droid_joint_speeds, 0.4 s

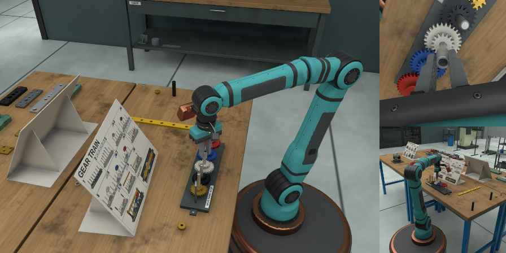R joints -45 -18 115 0 84 79, 350 287 980, 0 0 -100, 56 83 0, 18. Base. Camera 14 1190 1818, 32 -73 -60, -91 -40 0

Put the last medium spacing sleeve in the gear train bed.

[0.00, 0.00, 0.09, 0.00, -0.10, 0.00, 0.69, 0.000, 0.000, 0.000]
